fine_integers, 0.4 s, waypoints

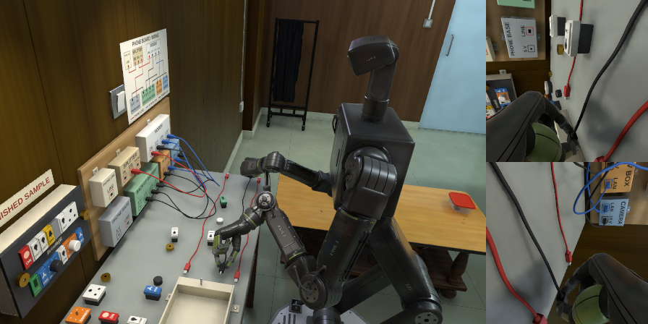R 397 -317 38, 0 -73 -68, 100 1 -1, 1, tips 15 35 124, 16 59 125, 7 44 66, -10 41 58, -21 40 53. L 399 227 38, 1 75 -67, -100 1 -1, 2, tips 15 -34 124, 16 -58 125, 6 -45 68, -10 -40 60, -21 -41 54. Base. Camera 241 997 794, 13 -88 -46, -98 -17 5
39673,-31651,3765,17302,17461,-7617,127,1513,3524,12376,1602,5894,12489,652,4407,6609,-975,4089,5844,-2135,3998,5310,39870,22712,3810,-17187,17232,7615,198,1528,-3433,12414,1586,-5803,12487,606,-4458,6834,-1009,-4027,5989,-2110,-4058,5436,0,0,0

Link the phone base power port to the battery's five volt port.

39639,-31573,3900,17302,17465,-7639,0,1714,4724,11976,1801,4632,12015,655,4508,6301,-974,4232,5567,-2146,4130,5107,39925,22707,3896,-17158,17234,7635,0,1703,-4806,11996,1771,-4595,12046,610,-4467,6370,-1002,-4180,5623,-2142,-4109,5164,3,2,2
